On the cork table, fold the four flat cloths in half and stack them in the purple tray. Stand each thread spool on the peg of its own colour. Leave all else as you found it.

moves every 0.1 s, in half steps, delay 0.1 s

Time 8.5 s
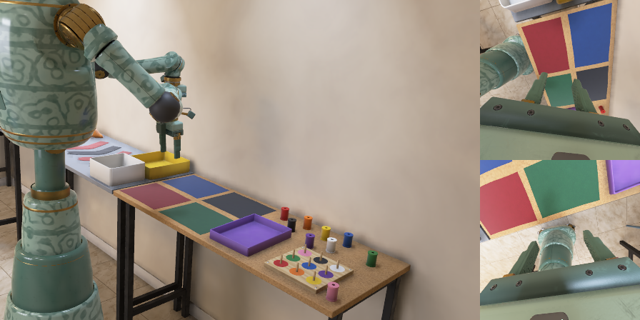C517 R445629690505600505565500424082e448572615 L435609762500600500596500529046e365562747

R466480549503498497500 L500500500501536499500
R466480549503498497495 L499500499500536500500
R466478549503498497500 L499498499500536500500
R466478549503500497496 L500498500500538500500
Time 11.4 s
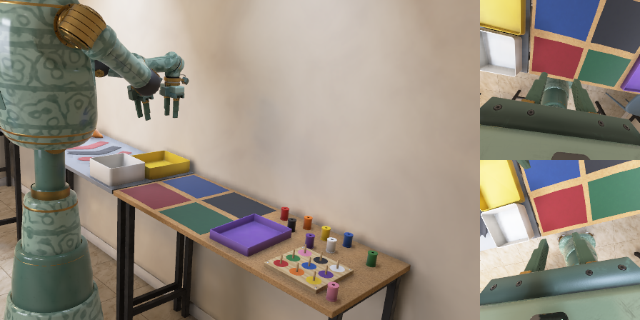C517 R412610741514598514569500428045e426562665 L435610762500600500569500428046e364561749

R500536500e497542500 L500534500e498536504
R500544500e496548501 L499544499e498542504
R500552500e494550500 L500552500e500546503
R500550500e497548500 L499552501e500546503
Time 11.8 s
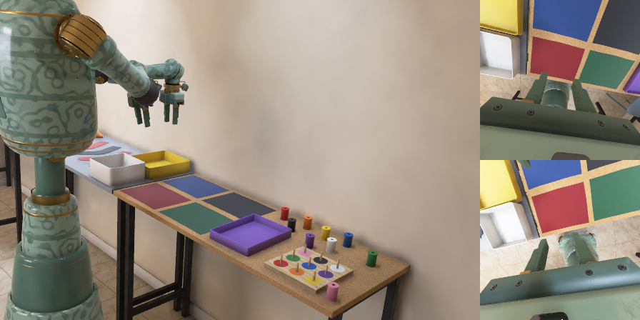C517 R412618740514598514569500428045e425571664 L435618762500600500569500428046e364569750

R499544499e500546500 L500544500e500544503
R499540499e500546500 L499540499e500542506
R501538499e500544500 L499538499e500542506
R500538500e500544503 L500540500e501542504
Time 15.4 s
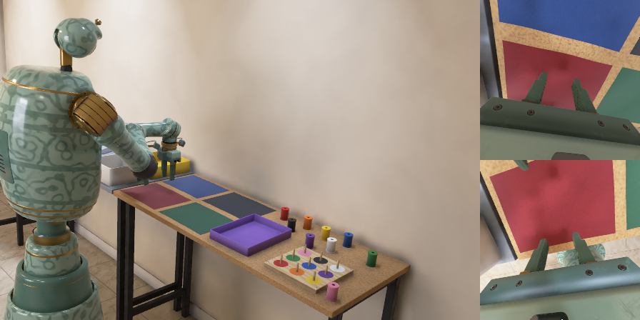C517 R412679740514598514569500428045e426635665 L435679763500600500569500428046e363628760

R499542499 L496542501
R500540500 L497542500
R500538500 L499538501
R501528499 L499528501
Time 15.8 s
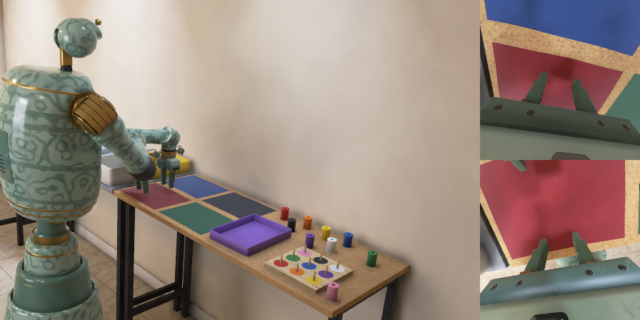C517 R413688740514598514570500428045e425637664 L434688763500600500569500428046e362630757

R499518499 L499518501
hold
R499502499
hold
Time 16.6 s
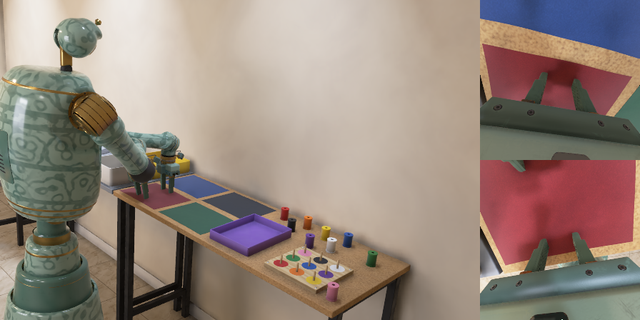C517 R413693740514598514570500428045e424637663 L434693763500600500569500428046e362631756

R499506499 L500504500
L500502500
hold
L499500499
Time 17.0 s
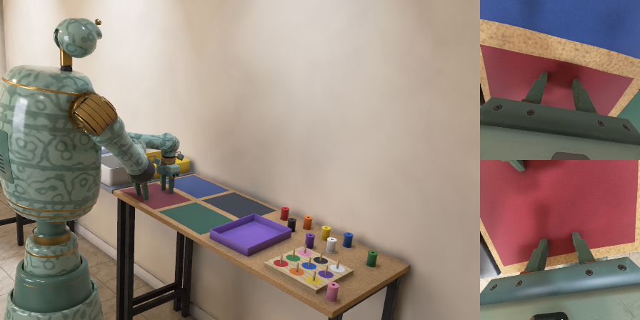C517 R413694740514598514570500428045e424638663 L434694764500600500569500428046e362632756

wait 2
L500500500
R500502500
L500502500
R499502499
hold
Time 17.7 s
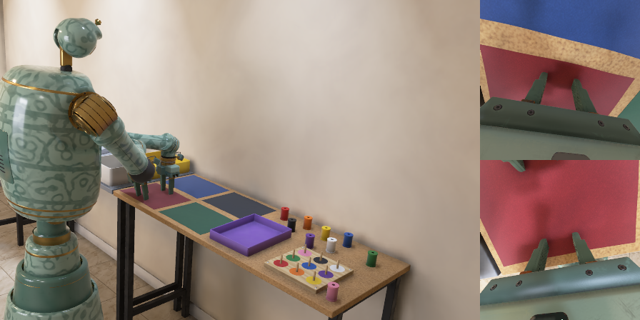C517 R413694740514598514570500428045e424638663 L434694763500600500569500428046e362632756

R500502500 L500502500500500500497
hold
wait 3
R500502500500500500500
R500504500500500500494 L499504499500500500496
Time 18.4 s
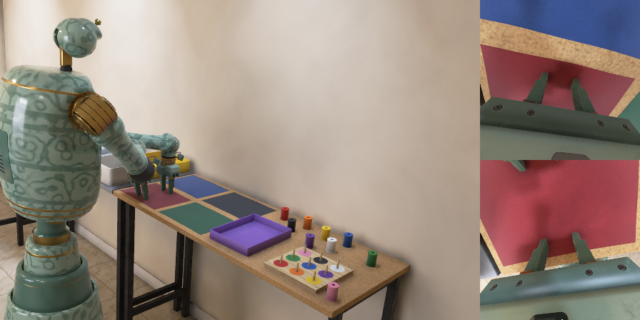C517 R413694740514598514570500428045e424638663 L434694764500600500569500428043e363632756

hold
R499504499500500500497
L500504500499500499497
hold
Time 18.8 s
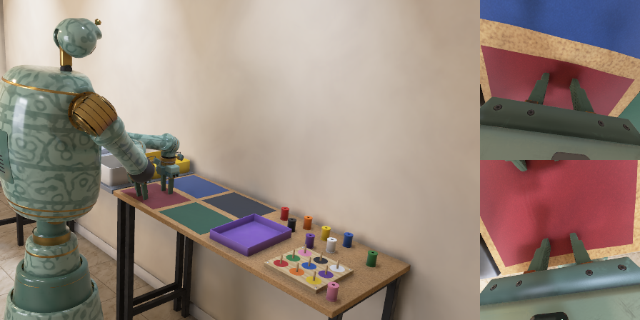C517 R413694740514598514570500428037e424638663 L434694764500600501569501428040e362632756

hold
R500504500500500500495 L500504497500500500495
hold
hold
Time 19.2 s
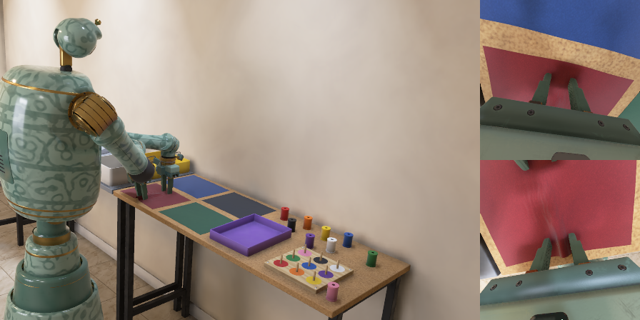C517 R413694740515598514570500428033e424638663 L434694764500600500570500428033e362632756

R500504500499500501493 L500504497497500500493
hold
L500504500500500500500
hold
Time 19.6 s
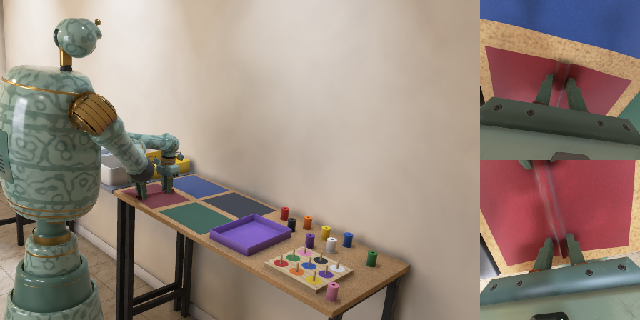C517 R413694740514598513570499428026e424637664 L434694764500600500570500428026e362632756

R501504499500500500493 L499504499500500500493
hold
hold
hold
R501504499500500500494 L499504499500500500494
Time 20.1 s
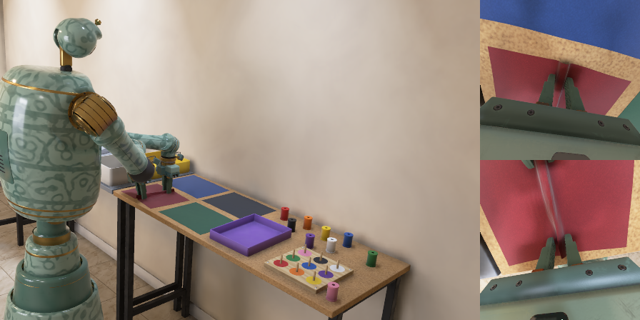C517 R413694740514598513570500428019e424637664 L434694764500600500570500428020e362632756

hold
R501504499500500500497 L500504500500500500497
hold
R500504500500500500497 L499504499499500501497
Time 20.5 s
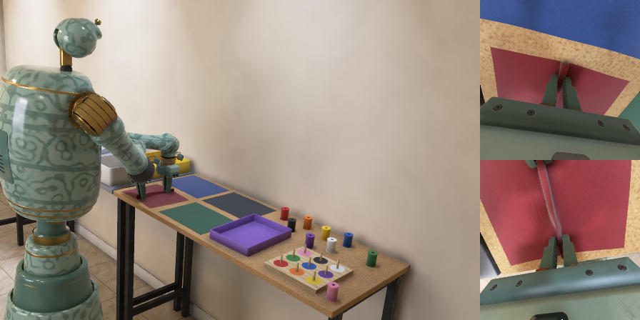C517 R413694740514598514570500429011e424638664 L434694764500600501570501428012e362632756

hold
R499504499500500500497
hold
L500504500499500499495
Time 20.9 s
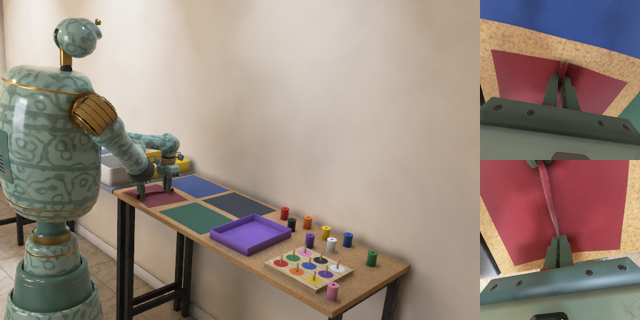C517 R413694740514598514570500429002e424638663 L434694764499600500570501428010e363632756

L500504500499500499495
L499504499500500500500
hold
hold
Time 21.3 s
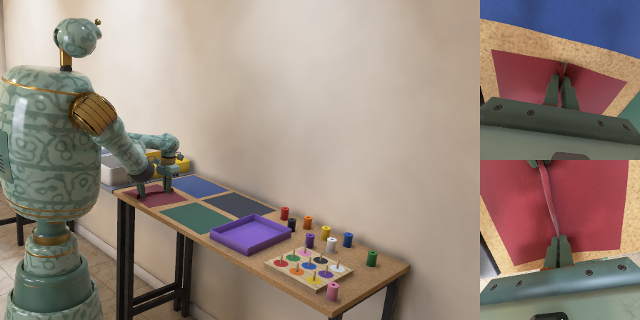C517 R413694740514598514570500429002e424638663 L434694764500600500570500428008e362632756

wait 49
R501500499 L500500500
R501496499 L500496500
R501490499 L499490499
R499480499 L499480499
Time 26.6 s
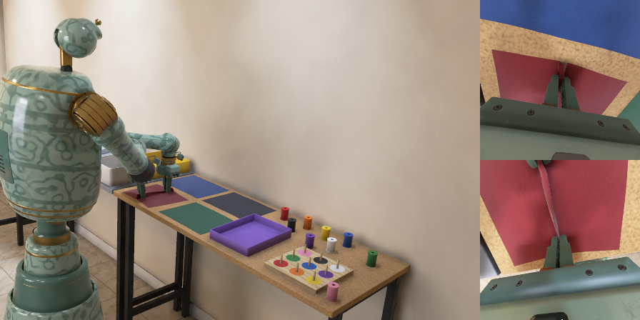C517 R413694740514598514570500429002e424638663 L434694764500600500569500428008e362632756

R499472499 L499472499
R499466499500502500500 L500466500
R500460500 L500458500
R500452500e510490508 L500452500
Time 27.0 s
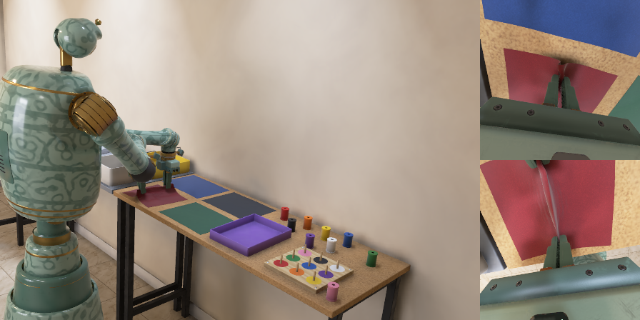C517 R413688740514598514569500428002e425637663 L434688763500600500570500428008e362631757

R500446500e511486509 L499446499
R500442500 L499442499
R497438500 L500438500
R499438499 L500438500
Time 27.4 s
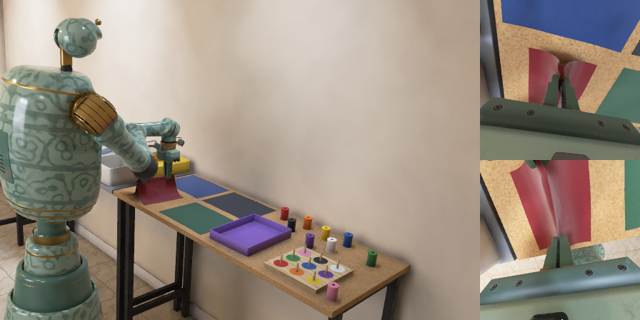C517 R413676740514598514570500428002e426635665 L434676763500600500570500428008e362627761

R500438500 L500436500
R500440500e518472516 L499440499
R499444499e530460519 L499444499
R499450499e537456518 L499448499
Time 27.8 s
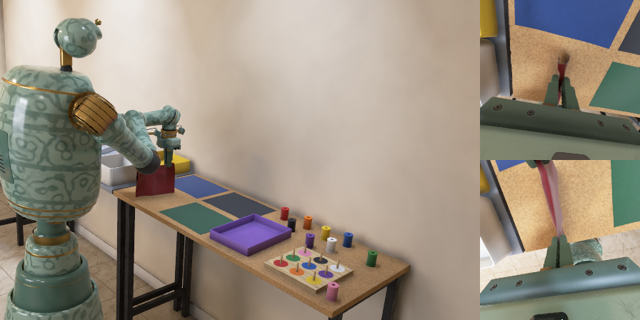C517 R413663740514598514570500428002e428631668 L434663763500600500570500428008e363622764

R500458500e536454516 L500456500
R500464500e532454512 L500464500
R500470500e525462510 L500470500
R499476499e518472508 L499476499
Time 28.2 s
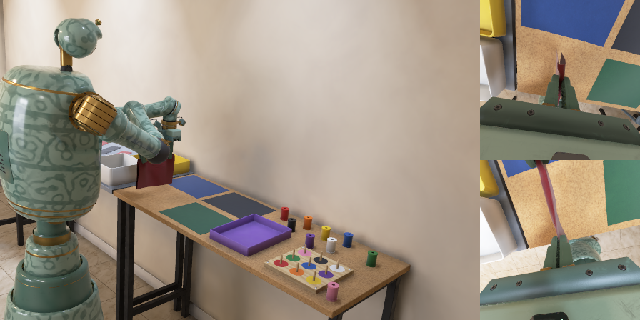C517 R413654740515598514570500428002e435622671 L434654764500600500570500428008e364616767

R499486499e511482503 L499484499
R500490500 L500488500
hold
hold
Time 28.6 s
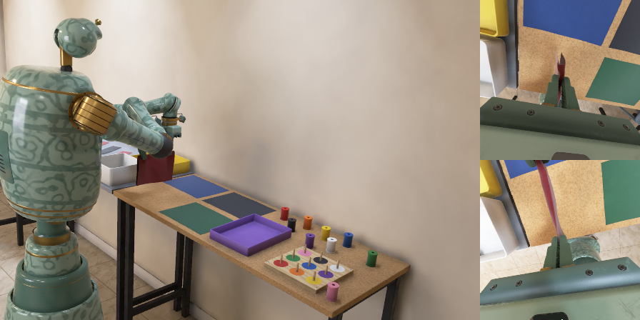C517 R413651740514598514570500428002e438617672 L434651764500600500570500428008e364614768

hold
hold
hold
hold
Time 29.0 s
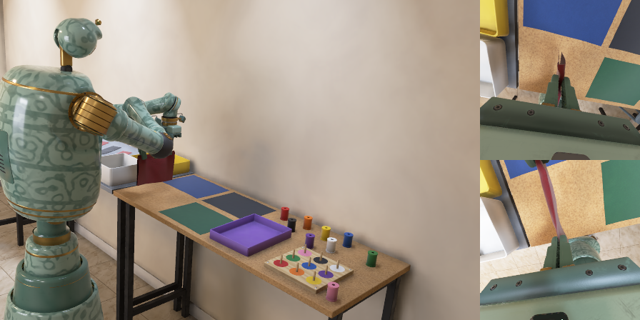C517 R413651740514598514570500428002e438617672 L434651764500600500570500428008e364614768

hold
hold
hold
hold
B500498500
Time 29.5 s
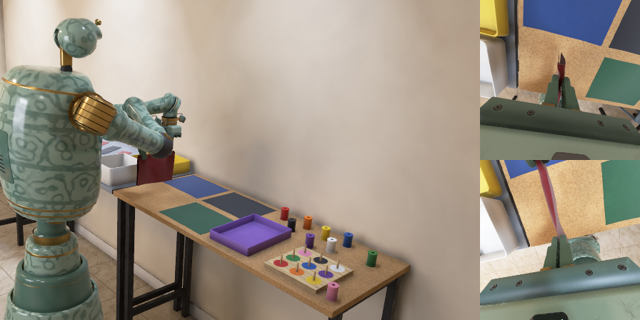C517 R413651740514598514570500428002e438617672 L434651764500600500570500428008e364614768

B502492500
B505483500
B508473500
B510463500
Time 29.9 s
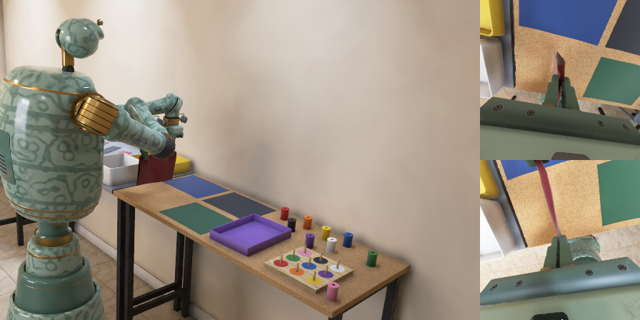C517 R416651738515598513570500428002e441617670 L437651761500600500570500428008e367614766

B512455500
B514448500
B515442500
B517438501
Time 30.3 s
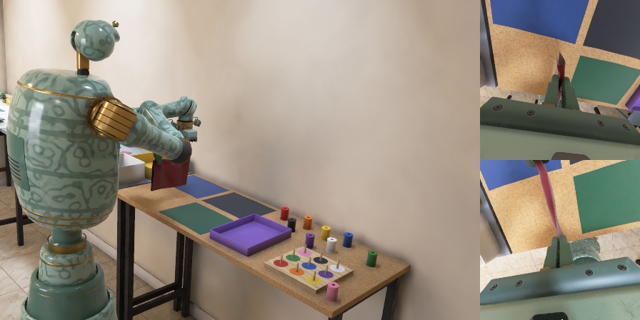C517 R433651725514598513569500428002e456617659 L454651748500600500570500428008e382614755

B518435501
B518432500
B518432500
B518434500
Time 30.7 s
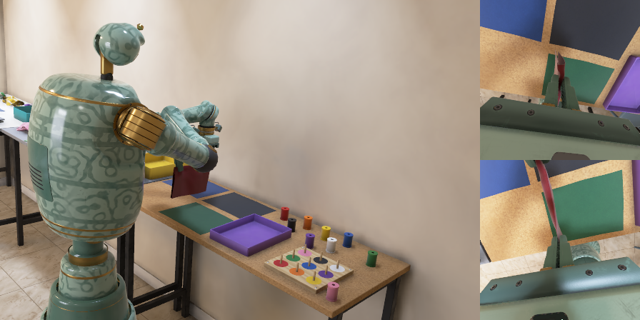C517 R456651708514598513570500428002e478617642 L477651731500600500570500428008e405614738

B517437500
B515440500
B514446500
B513453500
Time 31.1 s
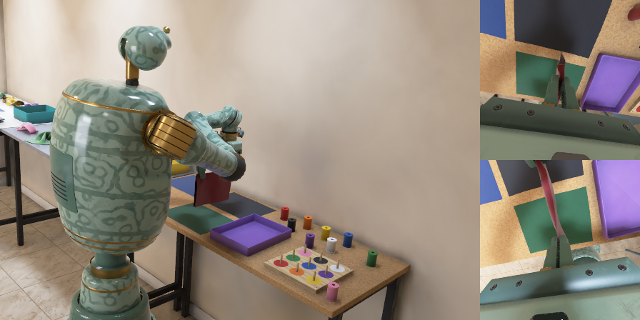C517 R478651691514598514570500428002e501617625 L499651715500600500570500428008e427614721

B511461500
B508470501
B505480501
B502490500
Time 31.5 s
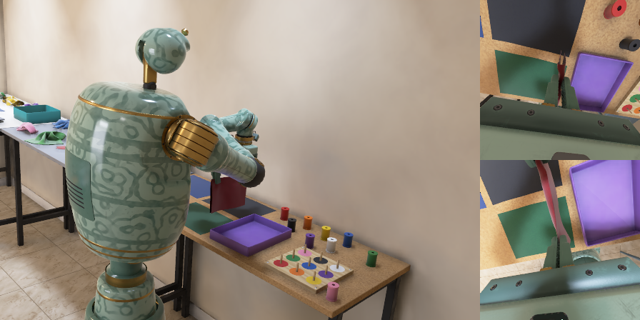C517 R491651682514598514570500428002e515617615 L512651705500600500570500428008e441614711

hold
hold
hold
hold
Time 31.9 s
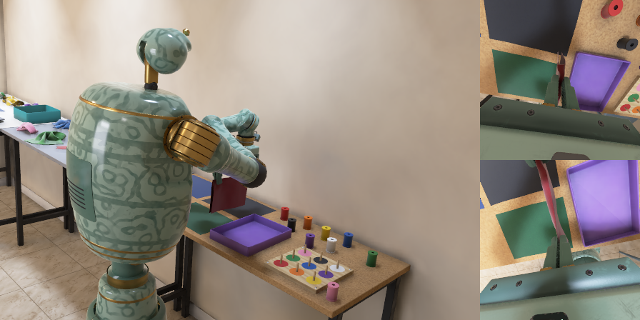C517 R492651681514598514570500428002e517617613 L513651705500600500570500428008e443614709

hold
hold
hold
hold
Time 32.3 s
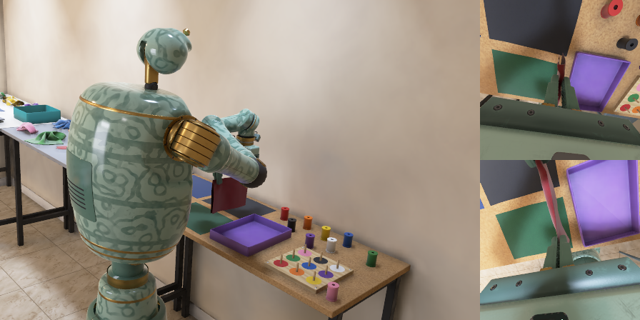C517 R492651681514598514570500428002e517617613 L513651704500600500570500428008e443614709

hold
hold
hold
hold
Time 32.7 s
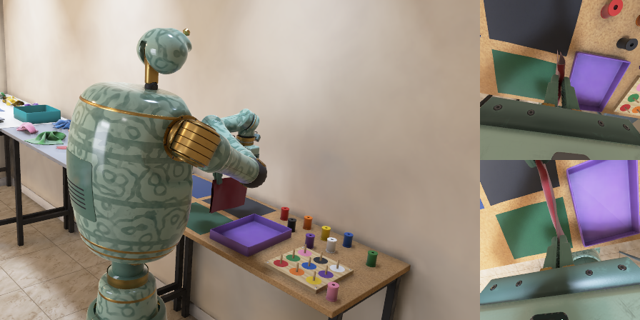C517 R492651681514598514570500428002e517617613 L513651704500600500570500428008e443614709

hold
hold
hold
hold
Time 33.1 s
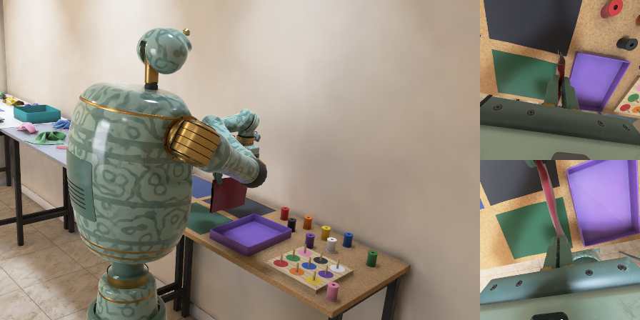C517 R492651681514598514570500428002e517617613 L513651704500600500570500428008e443614709

R502498496 L502500496
R503498492 L505500493
R508498485499500499500 L508500488499500499500
R512498481497500497500 L510498481
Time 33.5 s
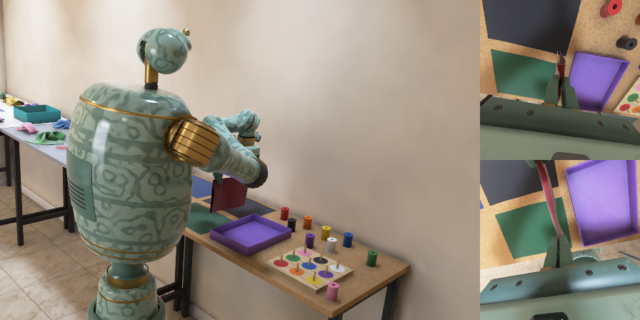C517 R493651680514598514570500428002e518617613 L514651703500600500570500428008e444614709

R517498474497498497500 L516498472497498497500
R523500466496498496500 L522498467496498496500
R528500459496498496500 L526500460495498494500
R531500456495498494500 L528500459495498494500
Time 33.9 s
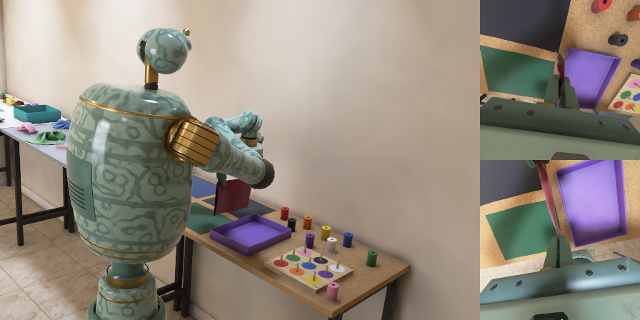C517 R497651674517598512570496429002e523616609 L517651698502600497570496429008e446614707

R531500456493498495500 L529498458495498494500
R532500458493498495500e540476472 L532498458495498494500
R533500456493498495500 L532498458495498494500
R533498456495498494500 L531498456493498493500
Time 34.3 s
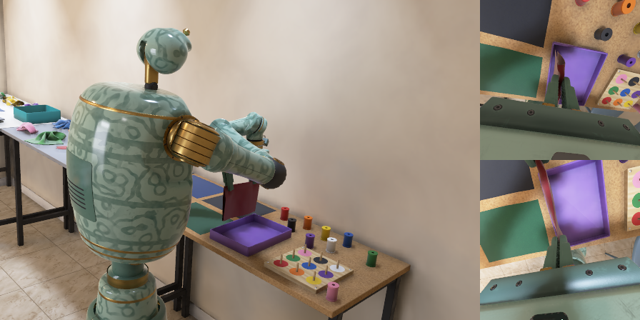C517 R504651665521598508571491431002e531613603 L524651689506600493571491430008e451615702

R533500456493498493500 L530500459493498493500
R535500458493498493500 L530500459495498494500
R538500458492498494500e526492469 L535500458493498493500
R540502458492498494500 L539502460495498491500
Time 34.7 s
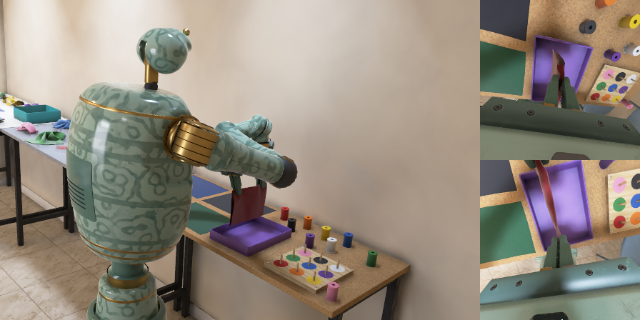C517 R511651656525597504572484432002e538609597 L531652680511599489572484432008e455616697

R542506460492500491500e526484469 L540506461495498491500
R542508463492500491500e527476470 L542506463493498493500
R540510467493500493500e521484470 L539508465492498491500
R536512471493500493500 L534512469495500491500
